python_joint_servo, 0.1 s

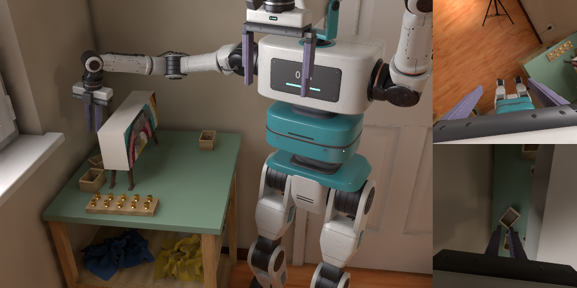R joints -16 73 38 75 61 -99 133, 311 -724 939, 5 -15 -99, -34 93 -16, 20. L joints 152 9 -114 75 -30 99 -123, 372 27 1275, 0 0 -100, 0 -100 0, 128. Torso joints 378. Base. Camera 1173 422 1630, -71 -50 -49, -56 83 -4
right.servo_j([-0.283, 1.273, 0.668, 1.311, 1.071, -1.722, 2.314])
right.gripper.move(0.020)
left.servo_j([2.647, 0.152, -1.995, 1.310, -0.516, 1.722, -2.141])
left.gripper.move(0.128)
torso.move(0.378)
base.move(0.000, 0.000, 0.000)

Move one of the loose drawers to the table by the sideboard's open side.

right.servo_j([-0.194, 1.350, 0.402, 1.106, 1.218, -1.595, 2.490])
left.servo_j([2.646, 0.150, -1.995, 1.305, -0.515, 1.725, -2.142])
